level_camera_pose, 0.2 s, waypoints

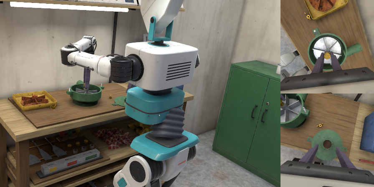R 28 612 1717, -26 94 23, 67 0 74, 77. L -249 588 1659, 0 100 -1, -39 1 92, 27. Base. Camera 708, 4 34 94, 99 -12 0
R507653679474594523567500574077 L438647665500600499461501592027 B500500500

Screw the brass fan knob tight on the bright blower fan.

L438647665500600500491500600000
